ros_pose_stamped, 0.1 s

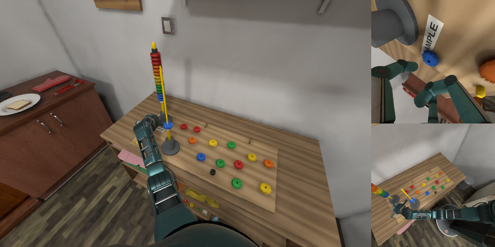R 564 484 60, 33 51 -79, -94 21 -26, 64, tips 0 -43 144, -19 -11 99, -49 28 153. Base. Head 23 45. Camera 105 33 682, 65 28 -70, 40 -92 0
pose: {position: {x: 0.5635, y: 0.4843, z: 0.0603}, orientation: {x: -0.622, y: 0.713, z: 0.089, w: 0.311}}
gripper: {position: 0.0640}
thumb: {thumb_x: 0.0000, thumb_y: -0.0431, thumb_z: 0.1443}
index: {index_x: -0.0186, index_y: -0.0108, index_z: 0.0992}
middle: {middle_x: -0.0488, middle_y: 0.0282, middle_z: 0.1526}
base: {forward: 0.0000, left: 0.0000, turn_left: 0.000}
head: {pan: 0.408, tilt: 0.780}

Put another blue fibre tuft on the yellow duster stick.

pose: {position: {x: 0.5847, y: 0.4785, z: 0.0473}, orientation: {x: -0.612, y: 0.719, z: 0.098, w: 0.316}}
gripper: {position: 0.0646}
thumb: {thumb_x: 0.0000, thumb_y: -0.0437, thumb_z: 0.1440}
index: {index_x: -0.0183, index_y: -0.0111, index_z: 0.0992}
middle: {middle_x: -0.0492, middle_y: 0.0283, middle_z: 0.1533}
